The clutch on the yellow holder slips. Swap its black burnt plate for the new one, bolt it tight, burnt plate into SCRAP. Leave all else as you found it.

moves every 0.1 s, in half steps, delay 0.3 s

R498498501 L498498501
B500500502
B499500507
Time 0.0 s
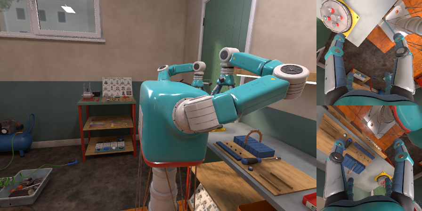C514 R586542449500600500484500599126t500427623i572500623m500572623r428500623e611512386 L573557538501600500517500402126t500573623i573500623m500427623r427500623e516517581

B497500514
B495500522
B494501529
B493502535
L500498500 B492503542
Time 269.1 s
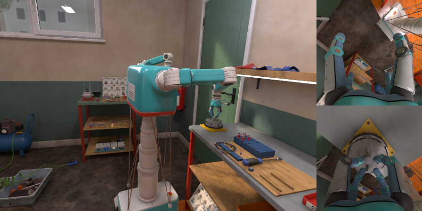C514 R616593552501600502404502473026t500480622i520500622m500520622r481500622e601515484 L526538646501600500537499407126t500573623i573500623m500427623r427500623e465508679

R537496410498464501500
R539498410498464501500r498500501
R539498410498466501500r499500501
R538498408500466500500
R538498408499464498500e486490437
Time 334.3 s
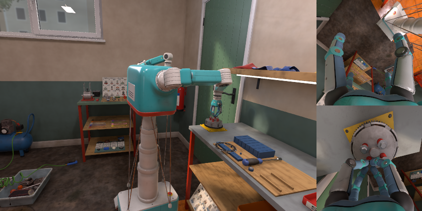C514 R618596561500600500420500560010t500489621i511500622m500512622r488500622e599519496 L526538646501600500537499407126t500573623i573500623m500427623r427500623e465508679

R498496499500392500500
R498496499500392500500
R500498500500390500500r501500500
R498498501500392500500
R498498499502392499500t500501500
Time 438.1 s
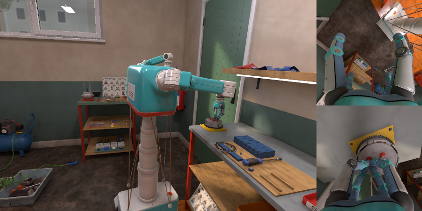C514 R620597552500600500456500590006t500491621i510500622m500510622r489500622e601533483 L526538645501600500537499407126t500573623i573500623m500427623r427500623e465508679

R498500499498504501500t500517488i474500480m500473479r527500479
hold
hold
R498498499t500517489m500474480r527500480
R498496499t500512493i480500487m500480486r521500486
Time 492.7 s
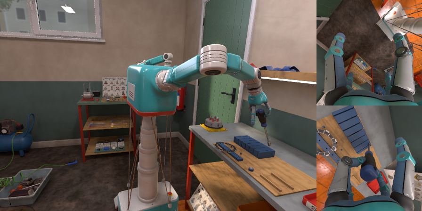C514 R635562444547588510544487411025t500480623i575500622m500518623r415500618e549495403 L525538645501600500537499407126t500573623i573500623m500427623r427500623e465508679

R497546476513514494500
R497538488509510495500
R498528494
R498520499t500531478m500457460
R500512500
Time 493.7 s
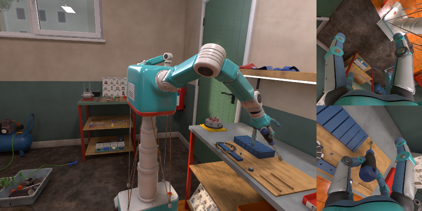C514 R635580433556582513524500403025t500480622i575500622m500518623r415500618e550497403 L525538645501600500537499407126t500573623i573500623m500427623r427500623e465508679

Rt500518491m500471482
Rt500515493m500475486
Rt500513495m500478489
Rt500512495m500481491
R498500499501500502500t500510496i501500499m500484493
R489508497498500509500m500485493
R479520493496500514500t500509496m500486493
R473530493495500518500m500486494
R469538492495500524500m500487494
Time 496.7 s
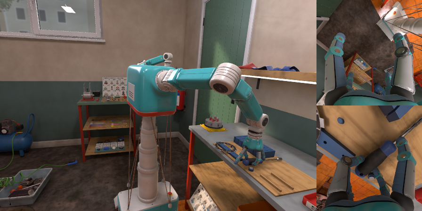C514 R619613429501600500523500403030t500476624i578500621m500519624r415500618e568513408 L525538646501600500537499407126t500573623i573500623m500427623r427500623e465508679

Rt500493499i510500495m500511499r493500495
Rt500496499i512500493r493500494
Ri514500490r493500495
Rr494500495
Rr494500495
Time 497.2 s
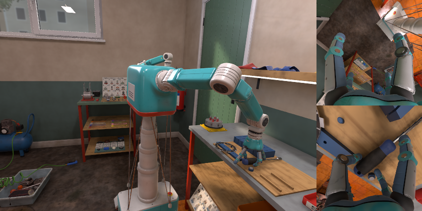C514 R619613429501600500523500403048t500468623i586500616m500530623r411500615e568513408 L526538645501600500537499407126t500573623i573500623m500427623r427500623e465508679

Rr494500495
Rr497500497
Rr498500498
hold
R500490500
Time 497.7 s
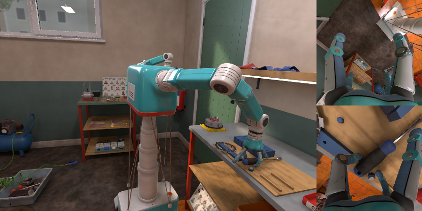C514 R619613429500600500523500403050t500468623i596500609m500532623r405500609e568513408 L526538645501600500537499407126t500573623i573500623m500427623r427500623e465508679

R500474500
R499456498
R499440498
R498430501
R498422501
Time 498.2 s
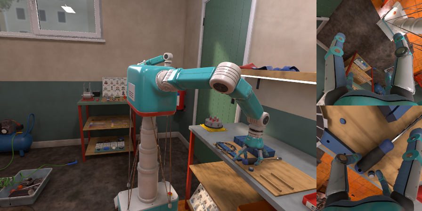C514 R619607429500600500523500403050t500468623i596500609m500532623r404500609e566511408 L526538645501600500537499407126t500573623i573500623m500427623r427500623e465508679

R500420500
R500428500
R500448500
R499476498
hold
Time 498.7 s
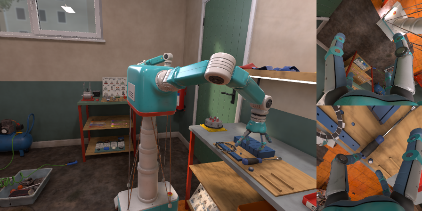C514 R619589429501600500524500403050t500468623i596500609m500532623r404500608e559503405 L525538645501600500537499407126t500573623i573500623m500427623r427500623e465508679

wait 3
R500498500
Rt500488503i502500498m500512503r498500499
Rt500462500i505500495m500538500r495500495
Rt500443489i508500492m500558489r493500493
Rt500444476i508500491m500560474r493500492
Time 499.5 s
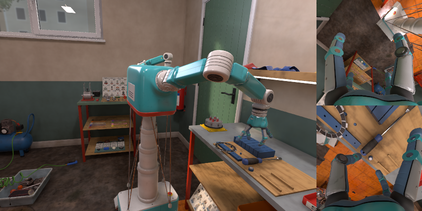C514 R619586429500600500523500403050t500468623i596500609m500532623r404500608e558502405 L525538645501600500537499407126t500573623i573500623m500427623r427500623e465508679

Rt500462475m500541474
hold
hold
hold
Rt500499499
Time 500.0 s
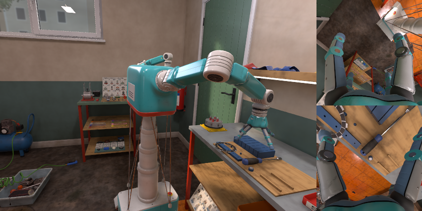C514 R619586429500600500523500403126t500399604i603500601m500600604r397500601e558502405 L525538645501600500537499407126t500573623i573500623m500427623r427500623e465508679

B498500503
B496500509
B493500518
B490500526
R496496501 B487501533
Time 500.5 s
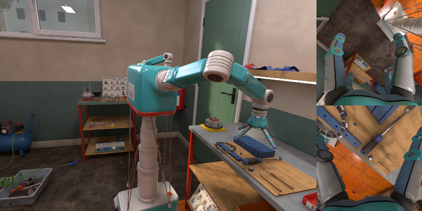C514 R620586429500600500524500403126t500396600i603500602m500604601r396500601e559502405 L524538645501600500537499407126t500573623i573500623m500427623r427500623e463508679

L496498499 B484501539
L498498501 B481502547
R501498502 B478502555
B476503564
L498498499 B473504574
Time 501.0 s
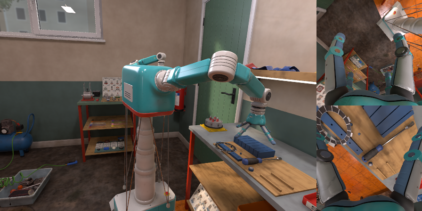C514 R623586441500600500535500407126t500396600i603500602m500604601r396500601e565502409 L503538644501600500548499412126t500573623i573500623m500427623r427500623e441507671

R501498502 L498498501 B471504585
B470504595
R500498500 B469505600
L500498500 B467505605
R500498500 B466505608
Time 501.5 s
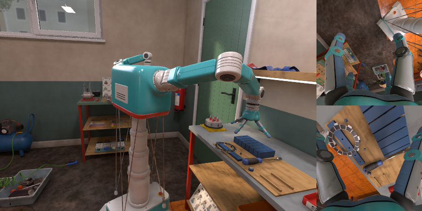C514 R626586462500600500554500416126t500396600i603500602m500604601r396500601e575502418 L467538636501600500565499424126t500573623i573500623m500427623r427500623e403507651

B466507608
L500498500500498500500 B465508612
B465508615
R500498500500498500500 B464509616
B464510613
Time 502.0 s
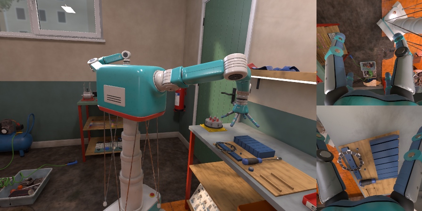C514 R625586491500600500574500432126t500395600i603500602m500604601r396500600e589502437 L426538617501600500583499444126t500573623i573500623m500427623r427500623e357507611

B463511612
B463512613
B464514610
B464515608
L500498500 B466516606
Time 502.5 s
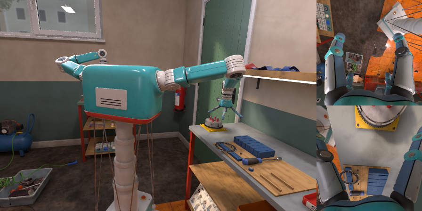C514 R614586528500600500592500462126t500395599i603500601m500604601r396500600e597502462 L384538580501600501597499475126t500573623i573500623m500427623r427500623e323507556

B466517604
R500498500 B468519599
B469520595
B471521589
B473522584
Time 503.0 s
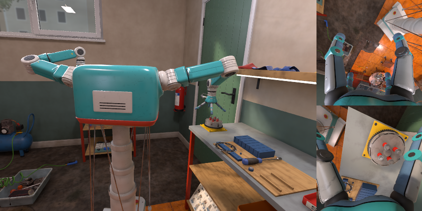C514 R598586551500600500599500485126t500395599i603500601m500604601r396500600e598502486 L362538546501600501600499499126t500573623i573500623m500427623r427500623e308507502

R501498498 B475523579
B476524573
B479525566
B483526560
L501498502 B486527554
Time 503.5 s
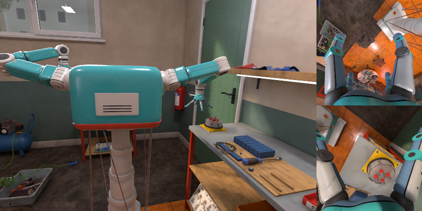C514 R582586567500600500600500505126t500395599i603500601m500604601r396500600e594502502 L351538516501600501598499518126t500573623i573500623m500427623r427500623e307507463

R500498500500502500500 L501498504500502500500 B489527547
R501498498 B493528539
L500498500 B495529525
B491529505
R505498496 L502498499 B483529490
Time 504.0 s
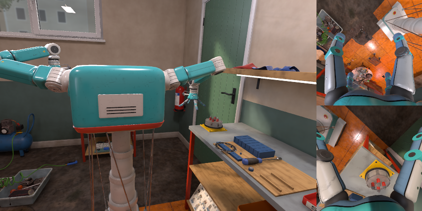C514 R572586574500600501599500514126t500395599i603500601m500604601r396500600e591502512 L348538500500600501596499528126t500573623i573500623m500427623r427500623e309507443

B473528486
L502494491 B465526479
R501496496 L501496498 B458524469
B452523460
R501498498 B446521452
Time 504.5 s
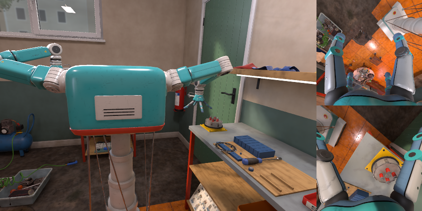C514 R586586548500600500600500503126t500395599i604500601m500604601r396500600e598502484 L355538499501600501599499517126t500573623i573500623m500427623r427500623e310507447

L499498496 B443518448
B441514449
B442512448
R500498500 B445510448
L500498500 B450507452
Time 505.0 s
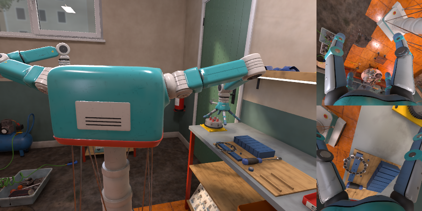C514 R608586482500600500598500479126t500395599i604500601m500604601r396500600e603502417 L372538493501600501600499492126t500573623i573500623m500427623r427500623e315508453

B455505459
B462504464
B470503472
R501498504 B479502485
R500498506 L498500501 B490502495
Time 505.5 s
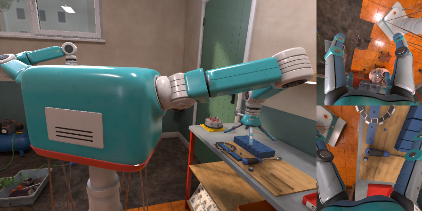C514 R614586422500600501591500458126t500395599i604500601m500604601r396500600e595502360 L386538483501600501596499471126t500573623i573500623m500427623r427500623e322508457

hold
L502500506
hold
hold
hold
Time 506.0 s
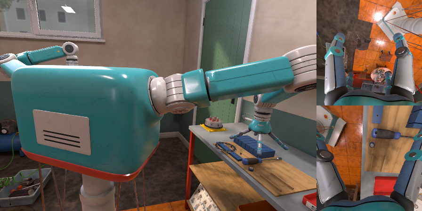C514 R614586414500600500590500456126t500395599i604500600m500604601r396500600e593502351 L387538481501600500595499468126t500573623i573500623m500427623r427500623e323508456

hold
R500500500 L500500500 B500500500
R499510498e502516499 L499510498e501520504
R499528498e501536498 L499526498e502542508
R499542498e501548498 L500542500e502554508
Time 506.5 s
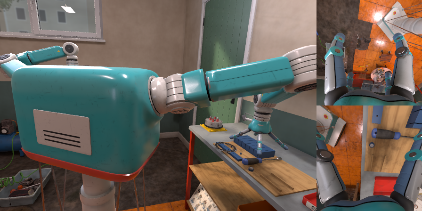C514 R614586413500600500590500456126t500395599i604500600m500604601r396500600e593502351 L387538480501600501595499468126t500573623i573500623m500427623r427500623e323508456

R500548500e502550499 L500548500e499556504
R499546498e502546501 L499544498e501552504
R499538498e500542500 L499538498e501546504
R500532500e499540498 L500532500e502544506
R500522500e497534497 L500524500e504542507
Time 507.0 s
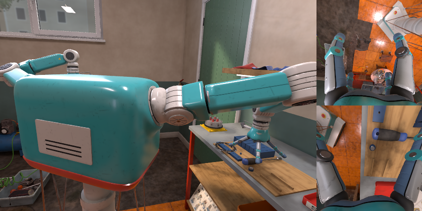C514 R613598413500600500590500456126t500395599i604500600m500604601r396500600e593514351 L387550480501600500595499468126t500573623i573500623m500427623r427500623e323521457

R499508498e497516497 L499508498e502524508
hold
hold
hold
R500498500
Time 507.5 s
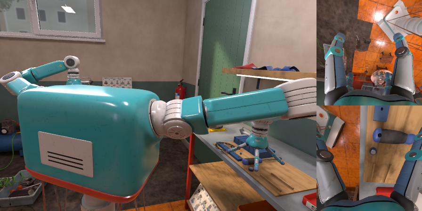C514 R613602413501600500590500456126t500395599i604500600m500604601r396500600e593520350 L387555480501600501595499468126t500573623i573500623m500427623r427500623e323529458

R499498504500502500500t500503504i496500505m500496505r504500505
R495496524500506500500t500511509i488500510m500488510r512500510
R492496546500510500500t500512509
R489496563500512500500t500512508i489500507m500490507r511500507
R487496572500514500500t500510508i488500508m500489508r512500508
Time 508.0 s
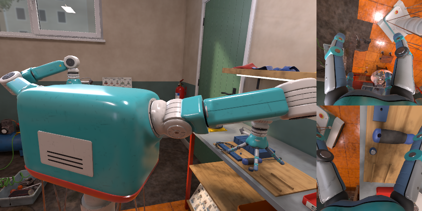C514 R613602417500600500588500453126t500402606i597500608m500597608r403500608e594522352 L387555480501600501595499468126t500573623i573500623m500427623r427500623e323529458

R487496577500516500500t500510508i488500508m500488508r512500508
R485496577500516500500t500510508i495500504r505500504
R485496579500516500500t500506504i496500503r504500503
R487496579500516500500t500501500i499500500r501500500
R487496577500516500500t500503502i492500504m500492504r508500504
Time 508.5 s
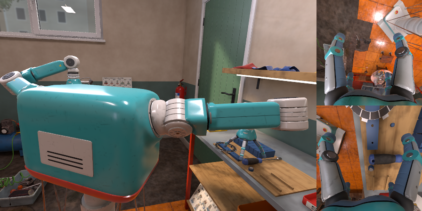C514 R610602435500600500582500442126t500416617i582500617m500582618r417500617e597535366 L387555480501600501595499468126t500573623i573500623m500427623r427500623e323529458

R485496577502516499500t500499499i500500501m500501500r501500500
R486496575502516499500t500503501i496500502m500496502r504500502
R487494572500514500500t500499500i502500499m500502499r497500499
R487494564499512498500t500503502i495500502m500495502r503500502
R489496549499510498500t500507503i490500504m500490504r509500504
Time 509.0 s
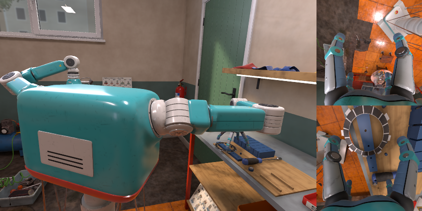C514 R606602457499600500571501430126t500419618i580500619m500578620r421500619e595544386 L387555480501600501595499468126t500573623i573500623m500427623r427500623e323529458

R495496526t500501500i501500500m500502499r500500501
Rt500498499r497500498
Rr495500498
hold
R499502498
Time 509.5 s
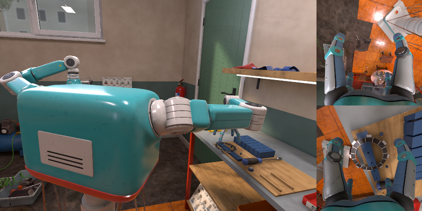C514 R605601468500600500566500425126t500422620i577500621m500576621r423500621e592546398 L387555480501600501595499468126t500573623i573500623m500427623r427500623e323529458

R499514496
R499526496
R499532496
R501534496
R501532498
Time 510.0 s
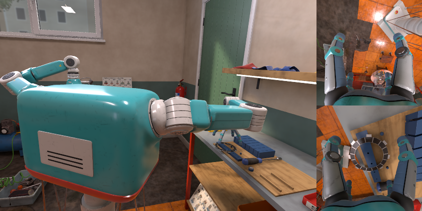C514 R604604468500600500566500425126t500420619i579500620m500579619r420500619e592548397 L387555480501600501595499468126t500573623i573500623m500427623r427500623e323529458

R499526498
R499522498
R499516498
R499508498
hold
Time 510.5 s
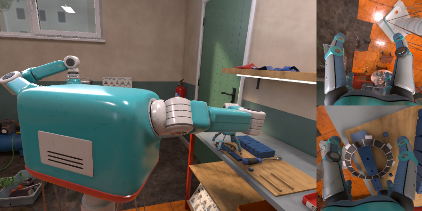C514 R605614467500600500566500425126t500420619i579500620m500579619r420500619e591552397 L387555480501600500595499468126t500573623i573500623m500427623r427500623e323529458

hold
R498496501
R498494501
hold
R500494500
hold
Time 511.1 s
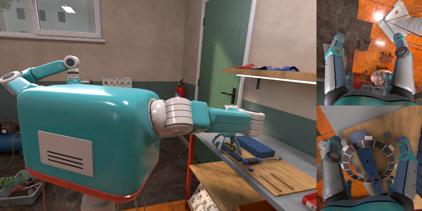C514 R604615468500600500566500425126t500420619i579500620m500579619r420500619e591552397 L387555480501600500595499468126t500573623i573500623m500427623r427500623e323529458

hold
R499498498
Rt500505503i495500503m500496502r506500503
Ri494500503
Rt500505503i494500503m500496503r506500503
Rt500503502i494500502m500497502r505500502
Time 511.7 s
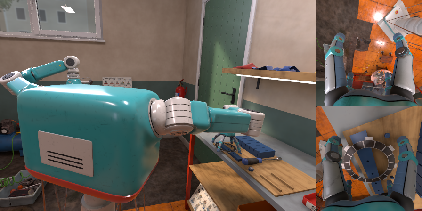C514 R604614468500600500566500425126t500421620i579500620m500579620r421500620e591552397 L387555480501600500595499468126t500573623i573500623m500427623r427500623e323529458

Ri495500501m500496502r504500501
Rt500502501i495500501m500494502r505500501
Rt500504500i495500500m500495501r506500500
Rt500504500i495500500m500495500r505500500
Rt500504500i501500500m500496500r499500500
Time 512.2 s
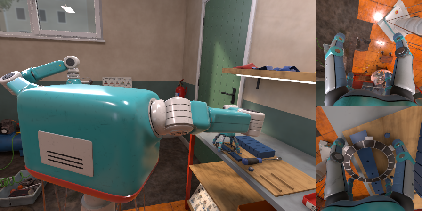C514 R604614468500600500566500425126t500427623i570500623m500572623r430500623e591552397 L387555480501600500595499468126t500573623i573500623m500427623r427500623e323529458

Rt500504500i501500500m500496499
Rt500501500i496500501m500498500r505500501
Rt500504502i489500503m500492503r512500503
Rt500507503i485500503m500487504r515500503
Rt500508503i487500503r512500503
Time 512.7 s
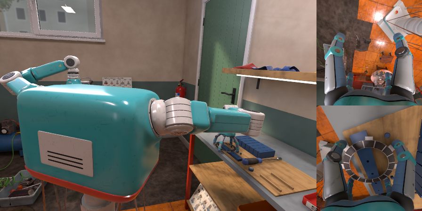C514 R604614468500600500566500425123t500431623i569500623m500568622r431500623e591552397 L387555480501600500595499468126t500573623i573500623m500427623r427500623e323529458

Rr512500502
hold
hold
R499492498
R499488498
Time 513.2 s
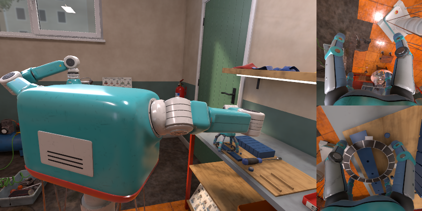C514 R604614468500600500566500425122t500432624i567500623m500567624r433500623e591552397 L387555480501600500595499468126t500573623i573500623m500427623r427500623e323529458

R500480500
R500472500
R499462498
R499458498
R500456500
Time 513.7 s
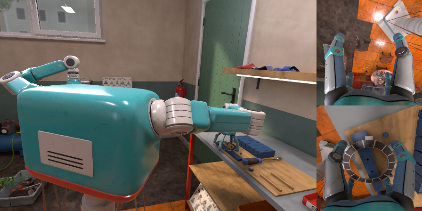C514 R604609468500600500566500425122t500432624i567500623m500567624r433500623e591550397 L387555480501600500595499468126t500573623i573500623m500427623r427500623e323529458

R500462500
R499476498
hold
hold
hold
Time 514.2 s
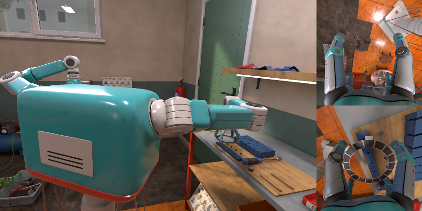C514 R605601468500600500566500425122t500432624i567500623m500567624r433500623e592546397 L387555480501600500595499468126t500573623i573500623m500427623r427500623e323529458

R512498476500498500500
R525498451500496500500
R536498436502494499500
R538498431502494501500
R542498423501492502500
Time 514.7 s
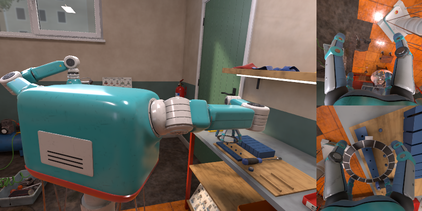C514 R607601463500600500567500426122t500432624i567500623m500567624r433500623e594545392 L387555480501600500595499468126t500573623i573500623m500427623r427500623e323529458

R547498418500492500500
R547498416500492500500t500507502m501489503r513499503
R546498414498492501500
R546498414498494501500
R548498415500494500500
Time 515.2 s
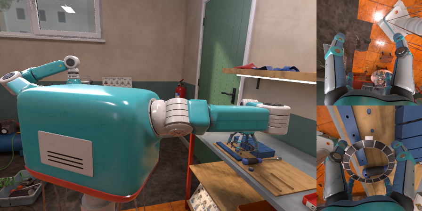C514 R619601441500600501573500431122t500432624i567500623m500567624r433500623e597540373 L387555480501600500595499468126t500573623i573500623m500427623r427500623e323529458

R548498415500492500500
R548498413500492500500
R546498414500492500500t500506501i487499502m501489502
R546498414500492500500i487499502m501489502
R548498413500494500500i487499502m501489502
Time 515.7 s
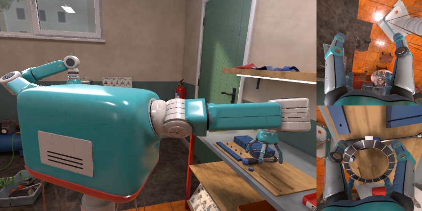C514 R632602418500600500577500437122t500432624i567500623m500567624r433500623e596531358 L387555480501600500595499468126t500573623i573500623m500427623r427500623e323529458

R548498413500494500500i488499503m501489503r513499503
R547498416500492500500i488499503m501489503r513499503
R547500416500492500500i488499503m501489503r513499503
R543502419498492501500i487499503m501489503r513499503
R542502421498492501500i487499503m502489502r513499503
